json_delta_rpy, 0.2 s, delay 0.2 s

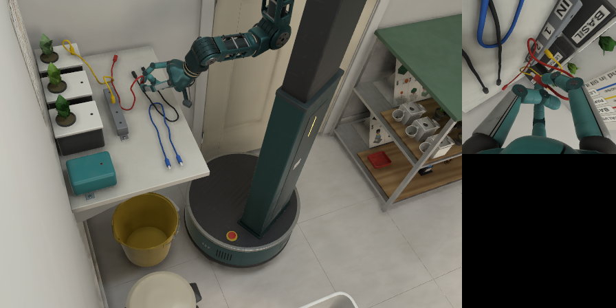R 285 304 90, 71 55 -44, 20 44 88, 18, tips 0 27 115, 12 7 151, -10 6 150. Base. Camera -451 998 1060, 30 -54 -79, -78 -61 12

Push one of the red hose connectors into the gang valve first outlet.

{"arm": {"position": {"x": 6.0, "y": 33.0, "z": -5.7}, "rotation": {"roll": 1.1, "pitch": 3.9, "yaw": -4.6}, "grip": 0.02}}
